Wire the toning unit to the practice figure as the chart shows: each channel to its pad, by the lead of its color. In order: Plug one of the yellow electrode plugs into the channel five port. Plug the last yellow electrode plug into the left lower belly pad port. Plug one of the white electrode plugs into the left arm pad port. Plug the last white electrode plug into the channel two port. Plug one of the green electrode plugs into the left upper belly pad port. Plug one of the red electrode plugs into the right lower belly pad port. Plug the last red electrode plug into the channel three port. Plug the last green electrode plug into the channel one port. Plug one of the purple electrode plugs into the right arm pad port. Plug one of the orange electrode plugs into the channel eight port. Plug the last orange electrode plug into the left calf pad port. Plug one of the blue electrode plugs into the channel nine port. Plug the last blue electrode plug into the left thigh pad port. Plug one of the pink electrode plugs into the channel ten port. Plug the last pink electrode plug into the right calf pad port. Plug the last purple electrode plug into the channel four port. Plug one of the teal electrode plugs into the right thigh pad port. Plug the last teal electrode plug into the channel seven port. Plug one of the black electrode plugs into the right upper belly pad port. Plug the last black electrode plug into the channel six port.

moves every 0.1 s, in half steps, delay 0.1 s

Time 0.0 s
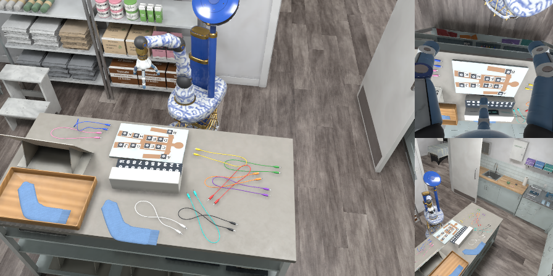C550 R411875682499600500587501451142t500418647i571541647m429541647e456854735

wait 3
Re503490507
Re502482512
Re503478514
R500502500e503476514
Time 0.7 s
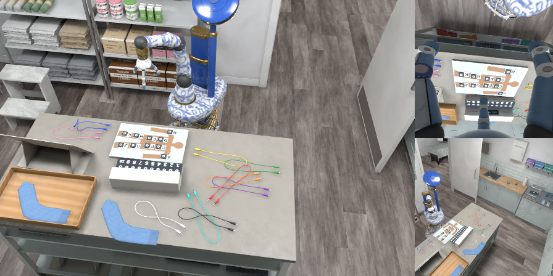C550 R411875682499600500587501451142t500418647i571541647m429541647e457850737

Re504472516
Re504468516
Re505466518
Re503462518
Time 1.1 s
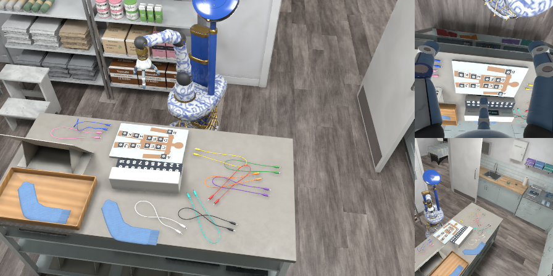C550 R411876681499600500587501451142t500418647i571541647m429541647e458844740

Re503460518
Re504460516
Re504460516
R501500502e503460514
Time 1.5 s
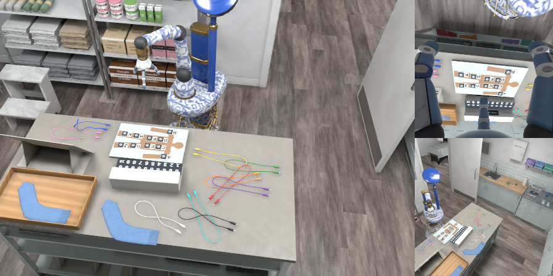C550 R411876682499600500587501451142t500418647i571541647m429541647e458835743

Re502460512
Re502460510
Re501460508
Re501460508
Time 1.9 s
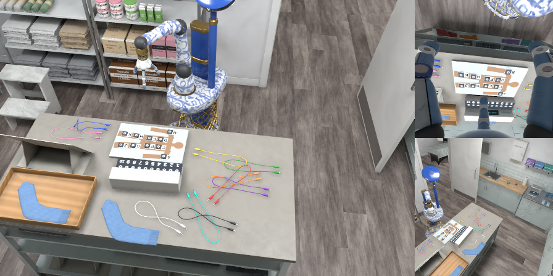C550 R411876682499600500587501451142t500418647i571541647m429541647e459826745

Re500460506
Re500460506
R500498500e500460504
Re501460504
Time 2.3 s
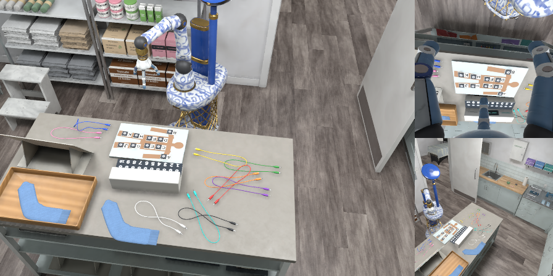C550 R411876682499600500587501451142t500418647i571541647m429541647e459817746

R501498502e501460502
Re501462502
Re500470500
R498498501500502500500e500476500
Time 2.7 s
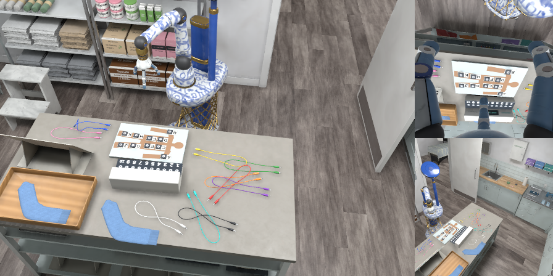C550 R411876682499600500588501452142t500418647i571541647m429541647e459809747

Re500482500
hold
Re501490502
R500496500
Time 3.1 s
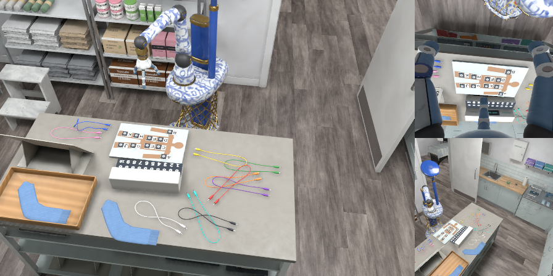C550 R411876682499600500587501451142t500418647i571541647m429541647e459806746

R500498500
hold
hold
E499501
E492515
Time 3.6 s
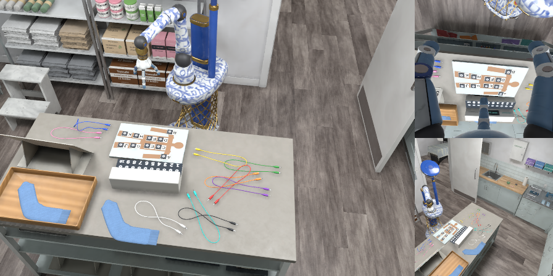C550 R411876682499600500587501451142t500418647i571541647m429541647e459805746

E480538
E471556
E471556
hold
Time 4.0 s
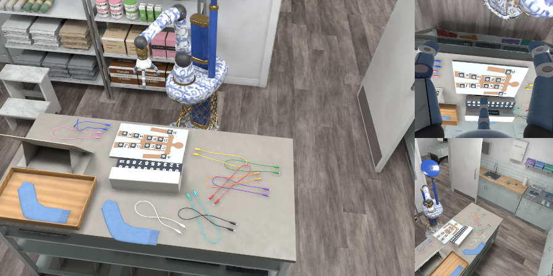C550 R411876682499600500587501451142t500418647i571541647m429541647e459805746

hold
hold
hold
hold
hold
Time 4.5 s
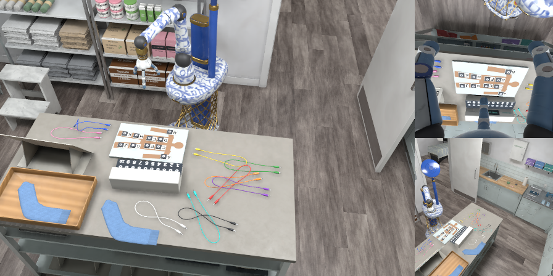C550 R411876682499600500587501451142t500418647i571541647m429541647e459805746

hold
B501501502
B507505511
B516512526
B524520541
B530526552
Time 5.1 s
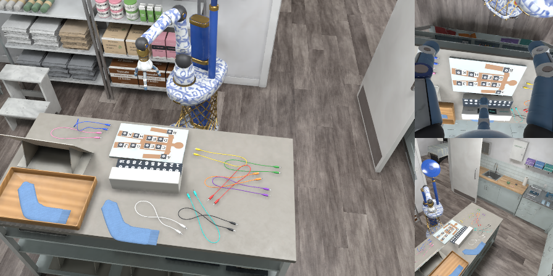C550 R416875672500600500590500456142t500418647i571541647m429541647e461805737

B535530561
B538533565
B538533564
B534530559
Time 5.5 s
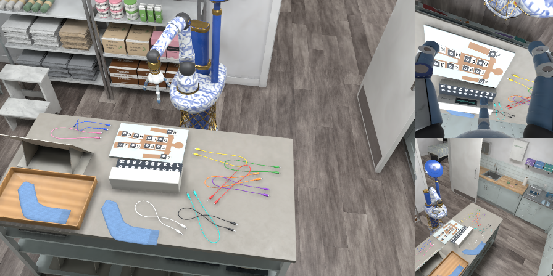C550 R438876643499600500596501474142t500418647i571541647m429541647e471805715

B529525550
B522518538
B514510523
hold
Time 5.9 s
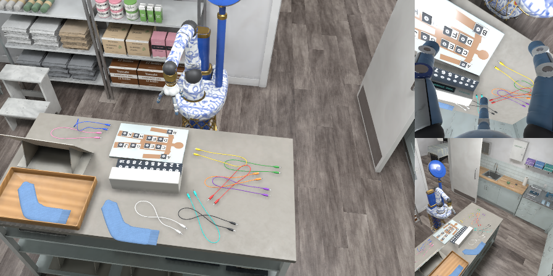C550 R458876625499600500599501487142t500418647i571541647m429541647e479805703

hold
hold
hold
hold
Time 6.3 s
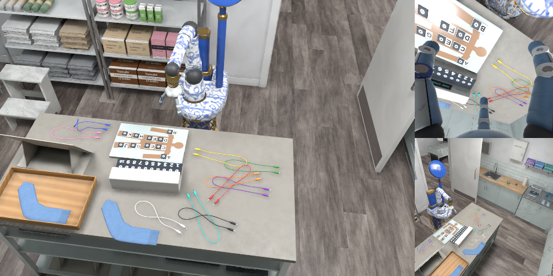C550 R459876624499600500599501488142t500418647i571541647m429541647e479805703

hold
R520526480503502508500t500504500i496498500m504498500
R539554457506504515500t500510500i491495500m508495500
R552570442509508523500t500512500i490494500m510494500
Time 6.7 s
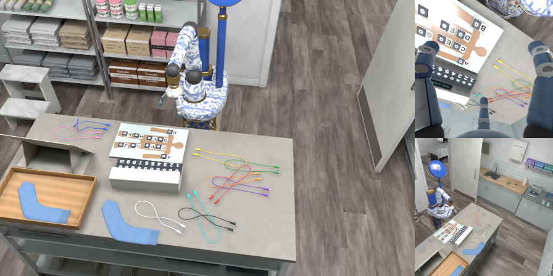C550 R462880622495600502599505487141t500421647i568539647m432539647e481805697

R558578439510510531500t500510500i491495500m509495500
R563582437508508535500t500507500i491495500m509495500
R563584435508508537500t500505500i491495500m509495500
R561584435508510539500t500505500i491495500m509495500
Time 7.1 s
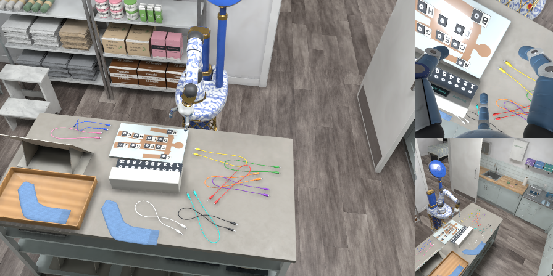C550 R474897608472595510594529482114t500434647i556532647m444532647e492811674

R561586435506510540500t500506500i491495500m509495500
R561586435506508538500t500507500i491494500m509495500
R559584437506508536500t500508500i490494500m510494500e592608405
R554582440504506532500t500508500i490494500m510494500e581616418
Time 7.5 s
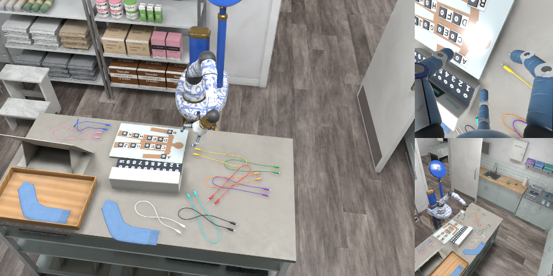C550 R486915593447582520579557478091t500442647i545526647m455526647e511831650

R550576444501504528500t500508500i490494500m510494500
R537562458500502518500t500508500i489494500m510494500
R527546469499500508500t500509500i489494500m511494500
R514522484500500504500t500512499i489494499m511493499
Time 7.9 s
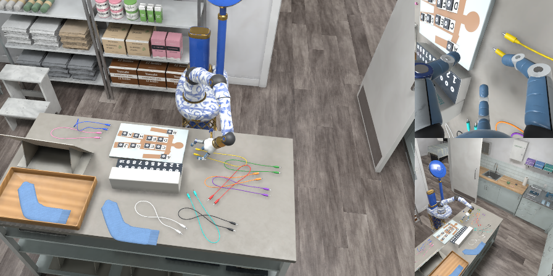C550 R496930582434571524567570477066t500452647i532519647m467519647e521852638

R504506496t500512499i488493499m511493499
Rt500512500i490494500m510494500
Rt500511500i496497500m504498500
Rt500511500i497498500m504498500
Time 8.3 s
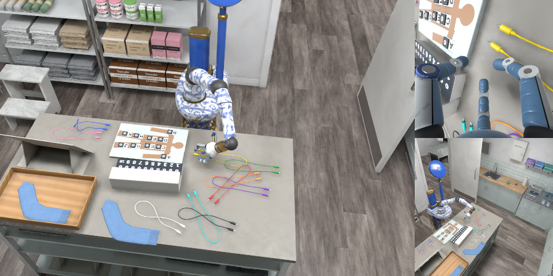C550 R497932581433570524566571477039t500465646i520512647m479512647e521854638

Rt500506500m502499499
R500498498t500507497i487493494m513493494
R502498498t500502500i499500500m501499500
Rt500503501
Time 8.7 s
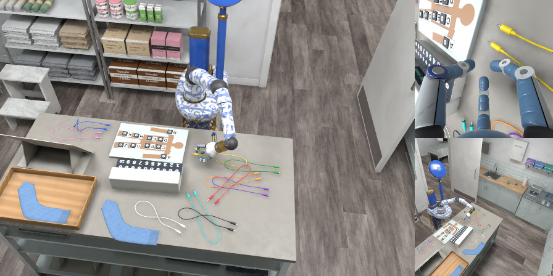C550 R497931581433571524567571477019t500477645i513507644m487508644e521854637

Rm495503503
Rt500505498i495497497m506497497
Rt500501500i501500500m499501500
R491506513498498500500i502501501
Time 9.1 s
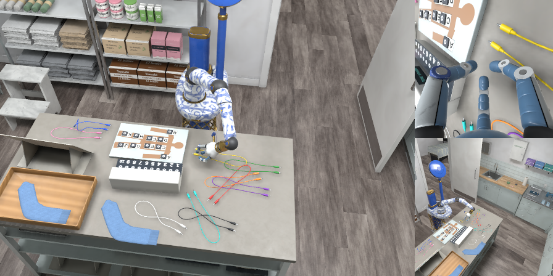C550 R497931581433571524567571477018t500481645i514508645m486508645e521854637

R476518537498492500500t500499501
R471528550500488498500
R475532543500490498500
R483532528500494500500
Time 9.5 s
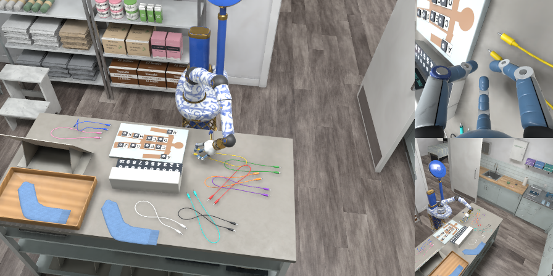C550 R493936588432571519568570481024t500480646i517510647m483510646e522847643

R492530515
R495522507500498500500
R498510502
hold
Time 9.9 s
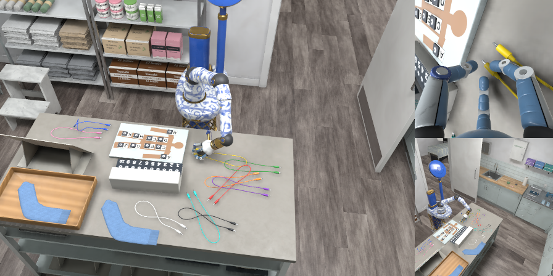C550 R491942591432571517569571482024t500480646i517510647m483510646e523847643

hold
hold
R500500500
R500506500
R500510500
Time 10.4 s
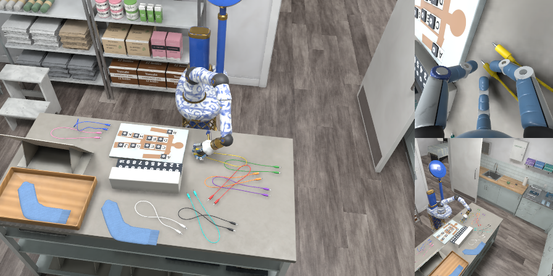C550 R491943591432571517569570482024t500480646i517510647m483510646e523848643

R500510500
R498510500
R498510500
R500498500
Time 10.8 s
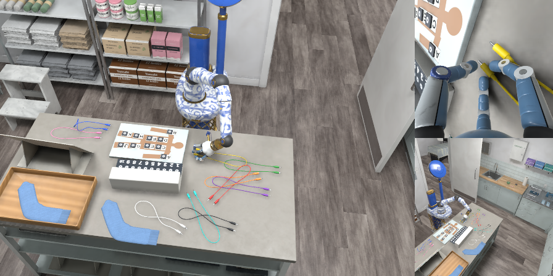C550 R491945591432571517569570482022t500480646i517508646m483508646e523849642

Rm500502501
hold
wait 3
R500506500
R500510500502502502500
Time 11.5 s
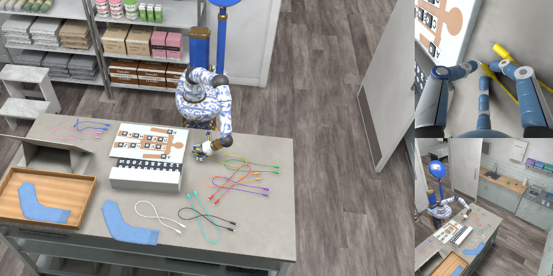C550 R491944591432571517569570482023t500480646i517509647m483510646e523849642

R500508502
R498506502500500500500i501503501
Ri501504501m499504502
R498504500i501505502m499505502
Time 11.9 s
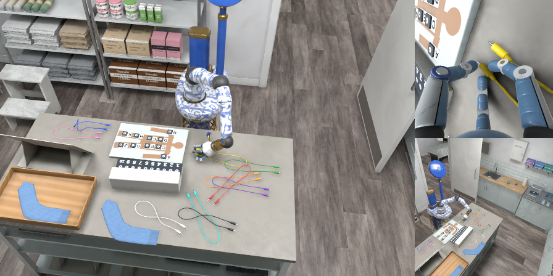C550 R491945591431570518568571482021t500480646i516507645m483507645e523849642

Ri502505502m499506502
R500498500i502506502m499507502
R502492500500498500500i502507502
R504496500500496500500m498507502
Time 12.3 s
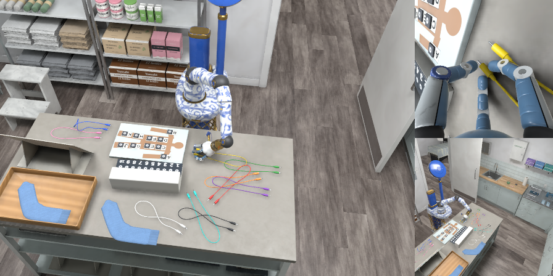C550 R491944591431570518568571482022t500480646i517509646m484509646e523849642

R504502502500496500500t500503500i498500501m502500501
R504510502500496500500t500505500i496497500m504497500
R502516500t500505500i495497500m505497500
R500516500t500505500i495498500m506498500
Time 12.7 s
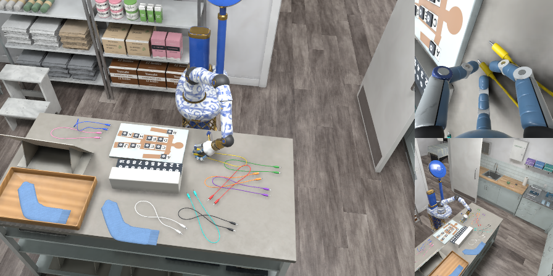C550 R492945591431570515569571484016t500483647i514507646m486506647e524849642

R498512500t500505500i496500500m505500500
R498510502t500505500i500504501m500504501
R496510502t500506497i491500496m509500496
Rt500514491i480494488m521494487
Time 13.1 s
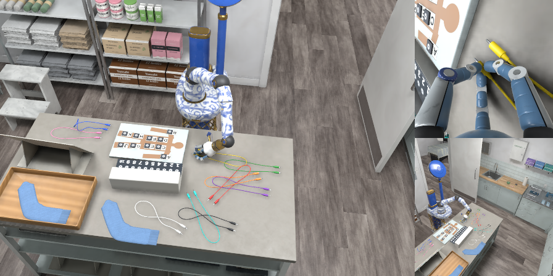C550 R492946591430570515568571484008t500488647i512502646m488502646e524850642

Rt500512492i482495490m519495489
Rt500511494i484496492m516496492
hold
Rt500510495
hold
R500496500
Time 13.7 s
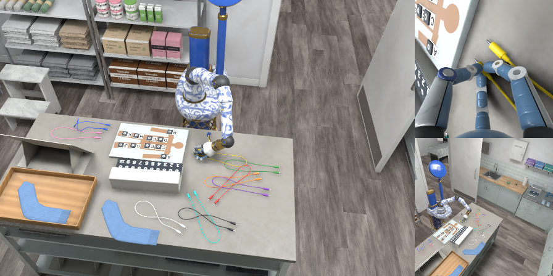C550 R492946591430570515568571484006t500489645i511501644m489501645e524850642

R500484500
R498476500i483496491m517496490
R500474502t500507496i484495490m517495490
R500484500t500508495i483494489m518494489
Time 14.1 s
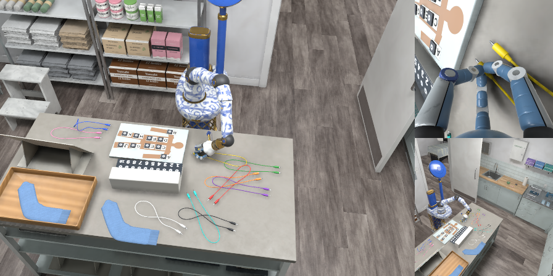C550 R492942591431570515569571484002t500493643i510501645m490501645e523847643

Rt500509495i482494489
R500500500i481493488m520493488
Rt500510494i480493487m520493487
Ri479492486m521492485
Rt500511493i478492485m522492485
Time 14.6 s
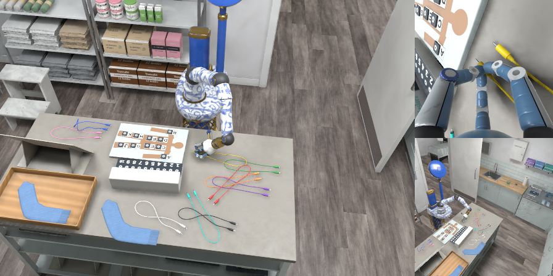C550 R492941591431570515569571484001t500494643i510501644m490501645e523846643

Rm523491484
Rt500512492i476491483m524491483
Rt500513492m525490482
Rt500513491i475490481m526490481
Rt500514491i474489481m526489480
Rt500514490i473489479m527489479
R492484497497506490500t500515490i472489479m528489478
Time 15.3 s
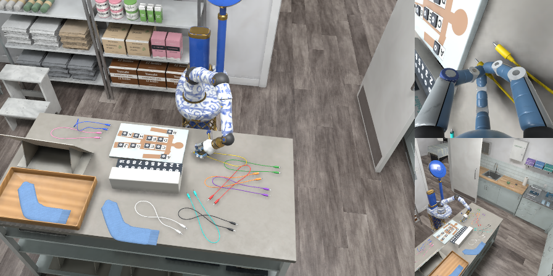C550 R492941591431570515569571484001t500495642i510501644m490501645e523847643

R477454489491516475500
R466434484488522461500
R464432482484526451500
R462434480482526448500
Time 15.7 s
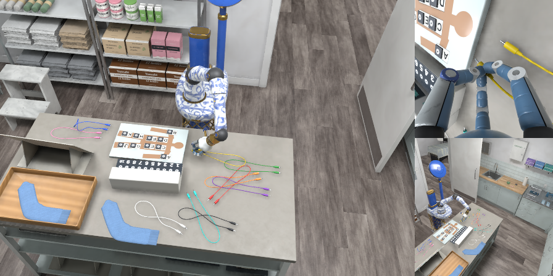C550 R487931589450585517580553470000t500495642i510501644m490501645e508833647

R457438479480526446500
R449446478476526446500
R443454474472526447500
R436464469470528449500
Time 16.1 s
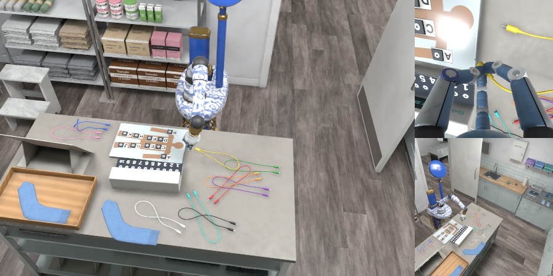C550 R478919584490599507585512448000t500495642i510501644m491501645e487822654

R430472466469530453500
R421484463465532456500
R417494461463534458500e431500510
R411500460462536462500
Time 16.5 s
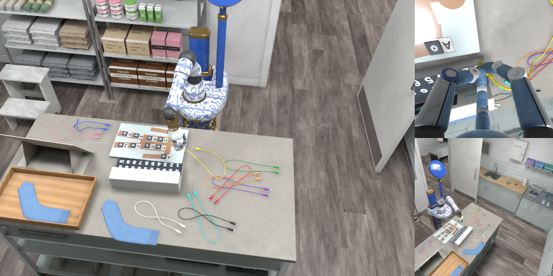C550 R463914576524595480568469433000t500495642i510501644m491501645e471820657

R406504456458538468500
R398506453459542474500
R394510450462542480500
R404524452470534485500
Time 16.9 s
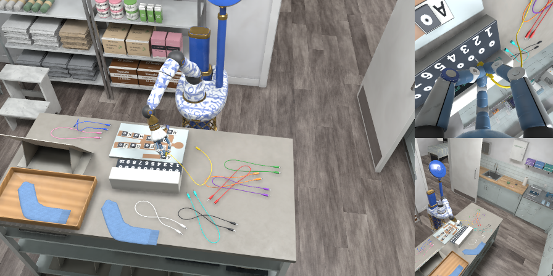C550 R442914564532578446537437432000t500495642i510501644m491501645e456824658

R424540464481524492500
R451548475490514497500
R479548488
R494536497
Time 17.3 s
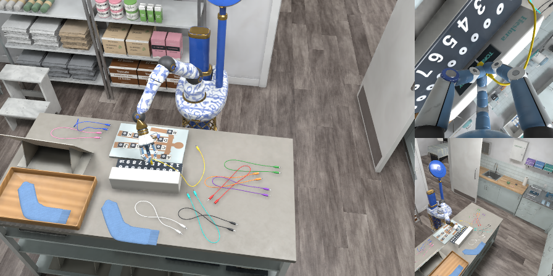C550 R428922557527569433524427435000t500495642i509501644m491501645e446832654

Ri473489479
hold
hold
hold
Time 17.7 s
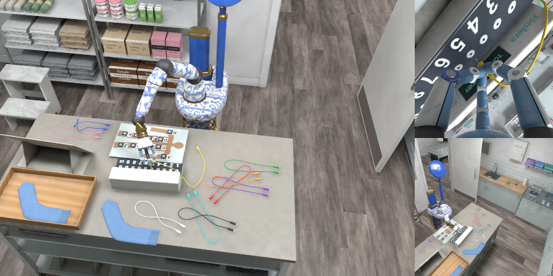C550 R428925557527568432523427436000t500495642i509501644m491501645e445833653

hold
R502502502498500500500
R500504504494500499500
R501504506492498499500
